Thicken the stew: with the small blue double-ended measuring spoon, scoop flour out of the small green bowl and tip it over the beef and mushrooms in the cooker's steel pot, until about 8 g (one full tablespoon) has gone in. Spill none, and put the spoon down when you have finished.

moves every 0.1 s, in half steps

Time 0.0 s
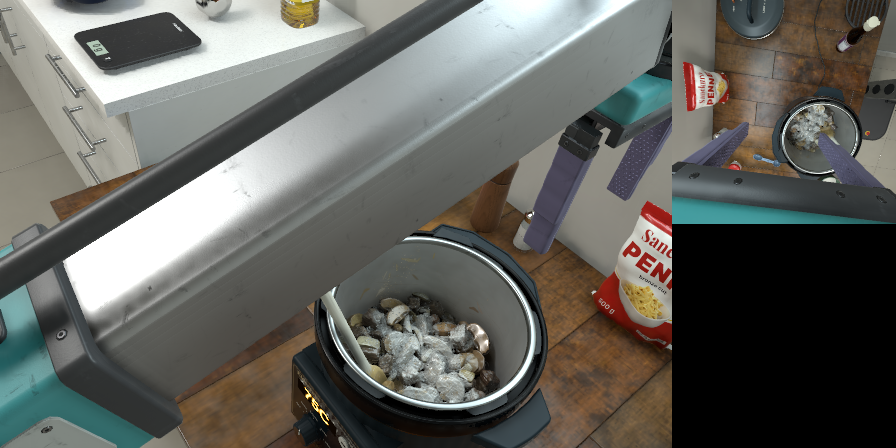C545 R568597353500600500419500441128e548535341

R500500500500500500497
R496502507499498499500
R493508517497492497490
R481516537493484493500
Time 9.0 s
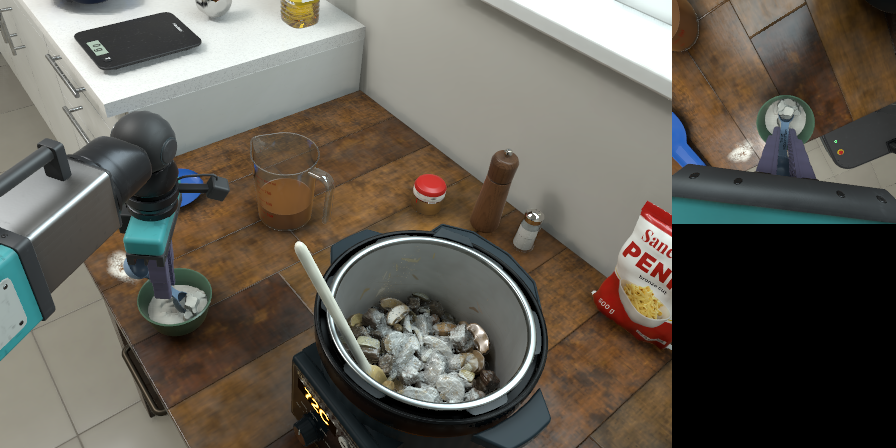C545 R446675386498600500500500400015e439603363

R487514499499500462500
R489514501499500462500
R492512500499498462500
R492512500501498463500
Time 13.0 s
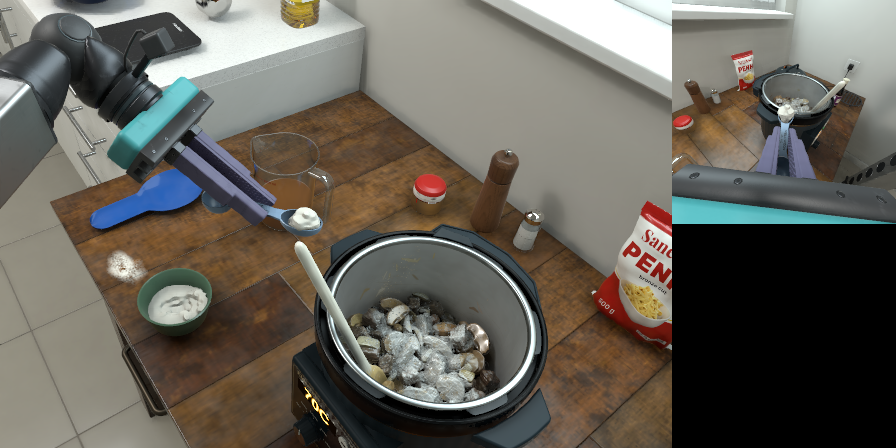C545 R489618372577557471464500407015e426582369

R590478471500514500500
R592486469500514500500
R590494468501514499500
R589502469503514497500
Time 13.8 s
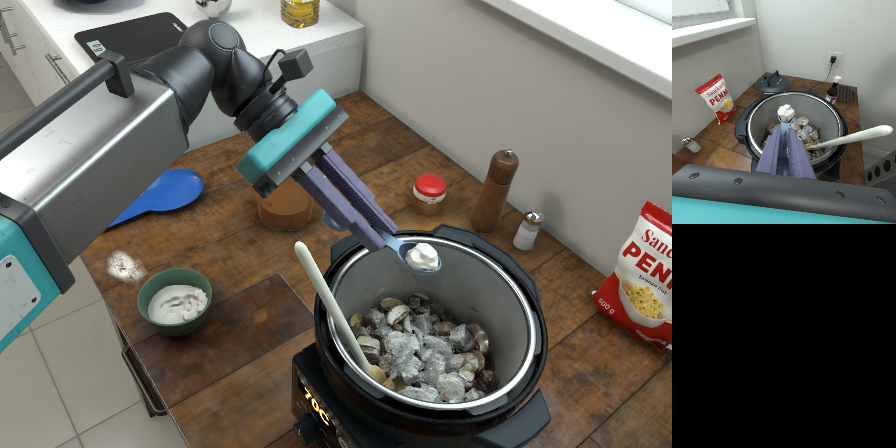C545 R523618362571556458439520423015e460581369

R531502504550542465500
R522496509557546460500
R516492512561546455500
R516488509561546453500
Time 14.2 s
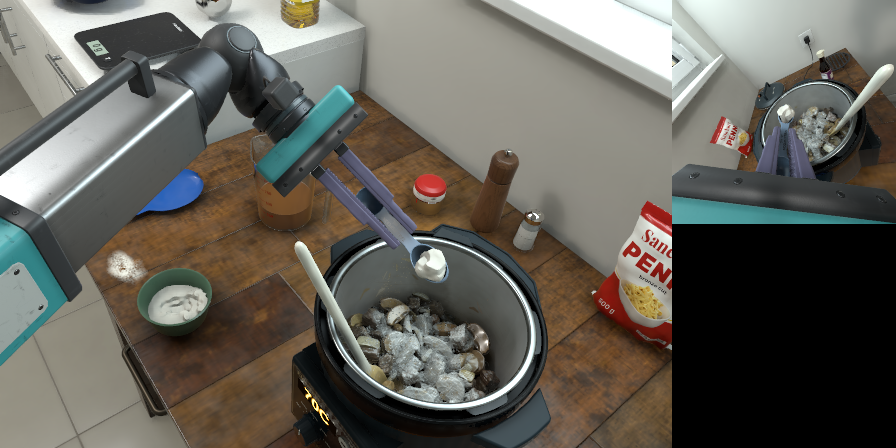C545 R528617364573553457433564464015e464582372

R513486506562546451500
R512486505562544451500
R510484501561542450500
R507484498562542448500
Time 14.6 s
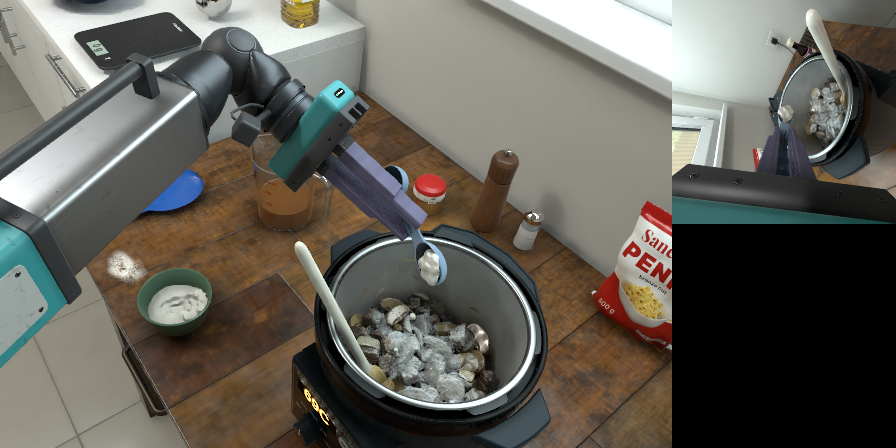C545 R530614364577545455459589518015e465584374

R505484497564538447500
R504484493562536445500
R498486490561534444500
R495486490561530444500
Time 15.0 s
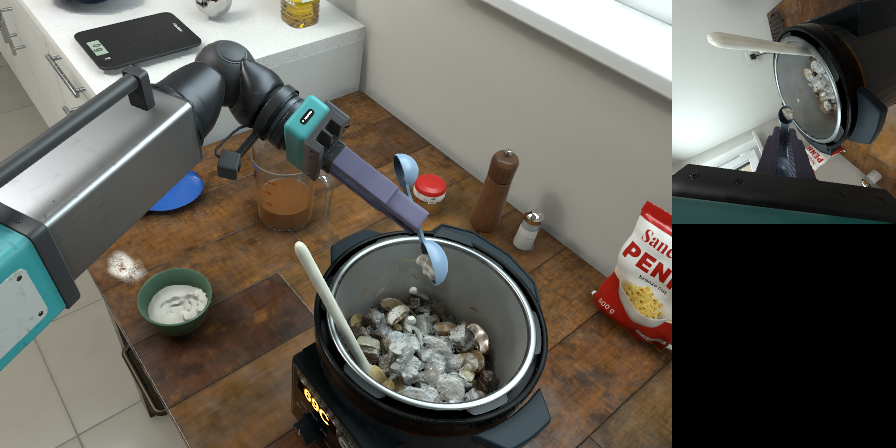C545 R531611363581534453504577563015e463587374

R492488488561528444500
R492490488561524444500
R491494486554520449500
R488494489544516456500
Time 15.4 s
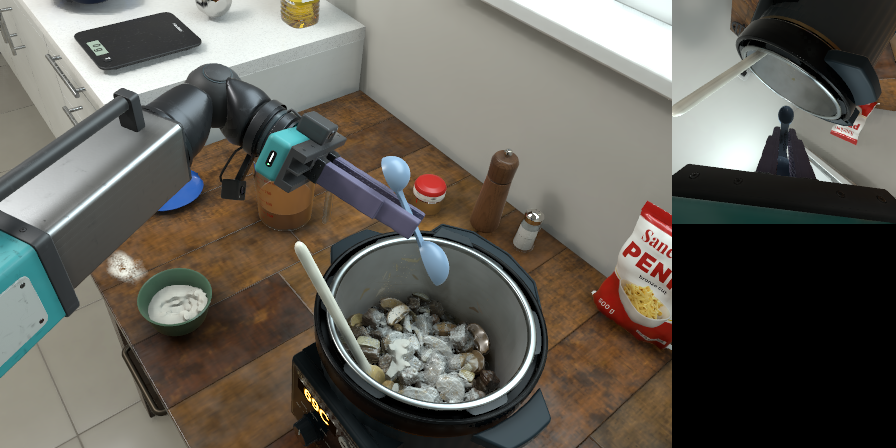C545 R529609360584522451539537584015e459593372

R491496492535512467500
R497500495524508479500
R497500497513504488500
hold
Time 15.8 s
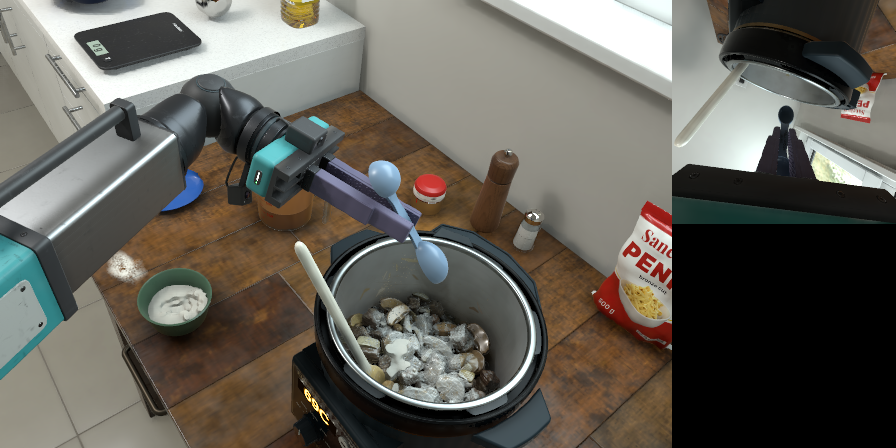C545 R528609359585517450548518586015e458596372

R500498500501500499500
hold
hold
R500500500
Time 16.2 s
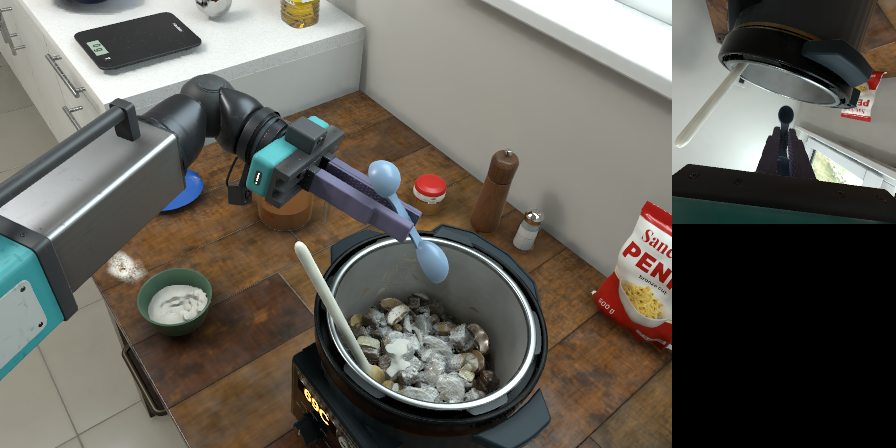C545 R528609359585517450548517586015e458596372

hold
hold
hold
hold
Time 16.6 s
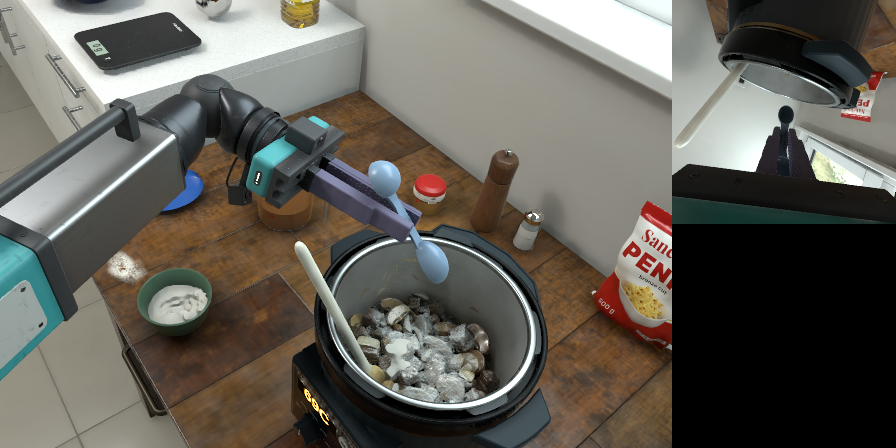C545 R528609359585517450548517586015e458596372

hold
hold
hold
hold
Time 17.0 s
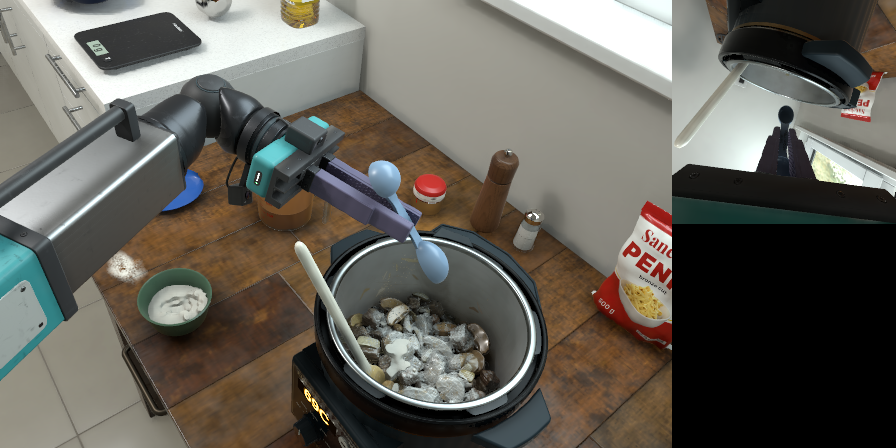C545 R528609359585517450548517586015e458596372

hold
hold
hold
hold
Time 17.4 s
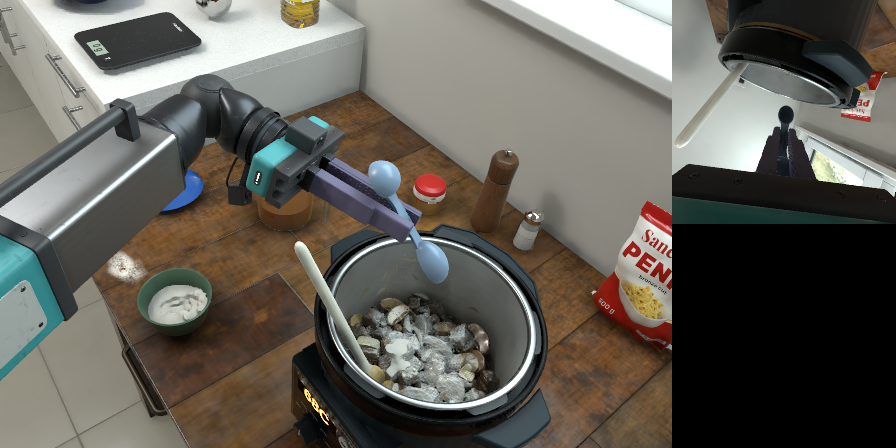C545 R528609359585517450548517586015e458596372

hold
hold
hold
hold
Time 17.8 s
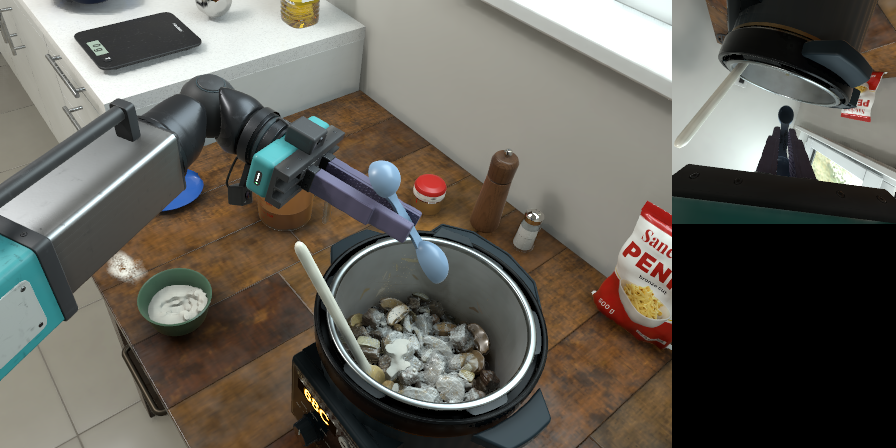C545 R528609359585517450548517586015e458596372

hold
hold
hold
hold
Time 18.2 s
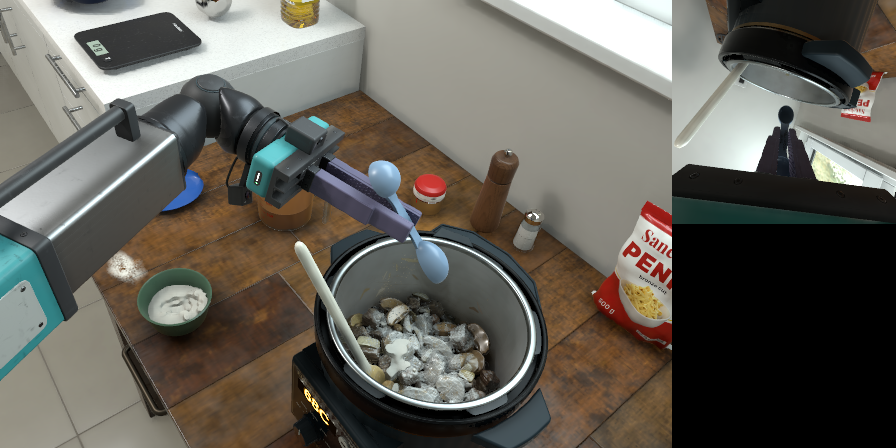C545 R528609359585517450548517586015e458596372

hold
hold
hold
hold
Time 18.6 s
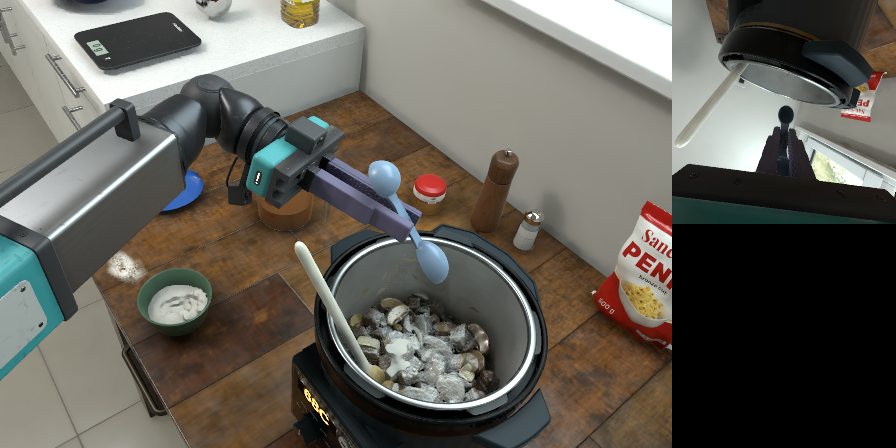C545 R528609359585517450548517586015e458596372

hold
hold
hold
hold
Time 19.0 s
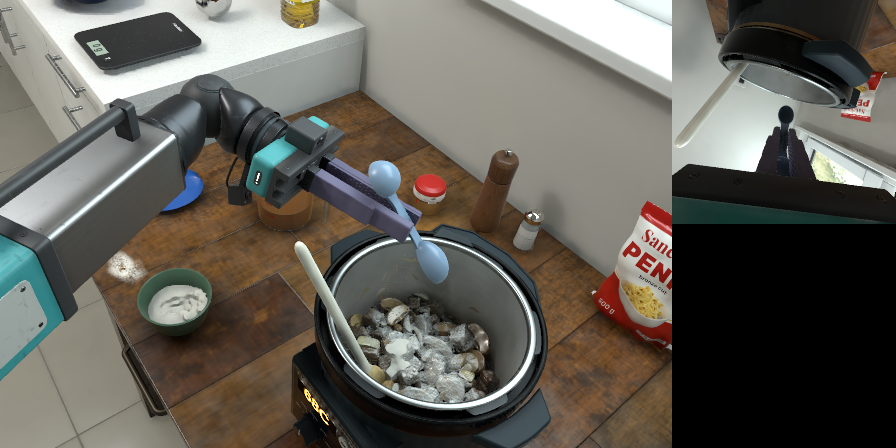C545 R528609359585517450548517586015e458596372

hold
hold
hold
hold
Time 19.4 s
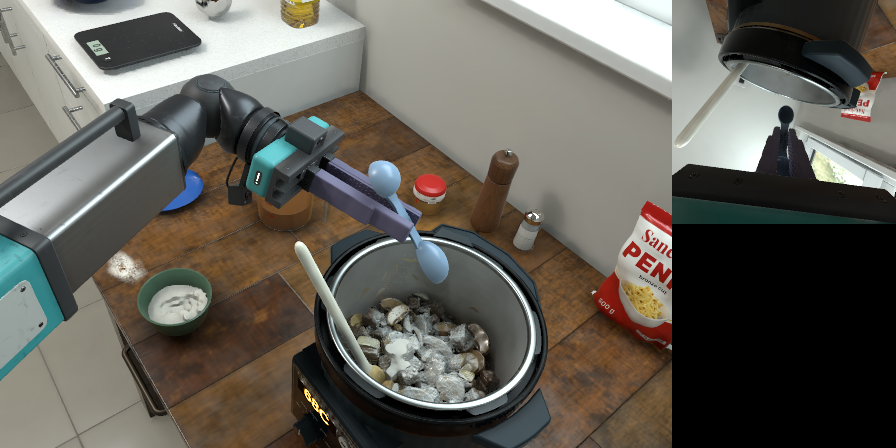C545 R528609359585517450548517586015e458596372

hold
hold
hold
hold
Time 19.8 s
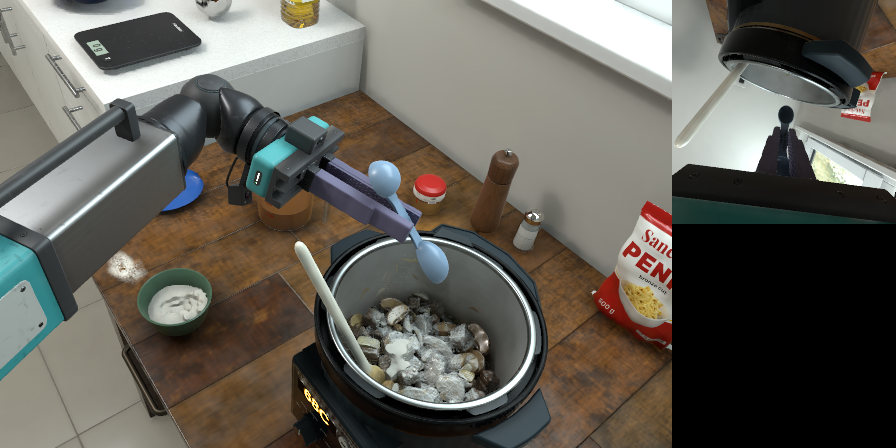C545 R528609359585517450548517586015e458596372

hold
hold
hold
hold
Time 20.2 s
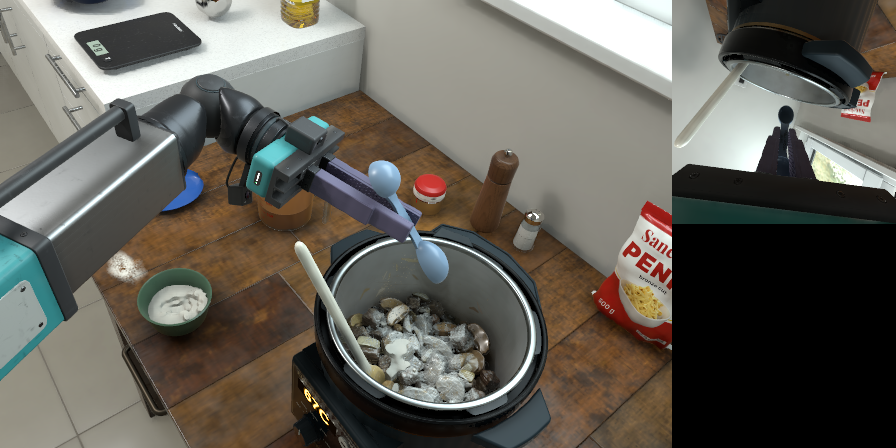C545 R528609359585517450548517586015e458596372

hold
hold
hold
hold
